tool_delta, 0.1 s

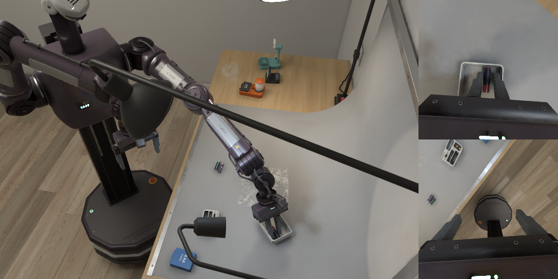R -255 841 738, 0 100 0, -84 0 -53, 110. L 181 1112 614, 22 87 -45, -90 0 -43, 20. Camera 1131, -3 72 69, 100 4 0

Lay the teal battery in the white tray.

R500500500500500500500
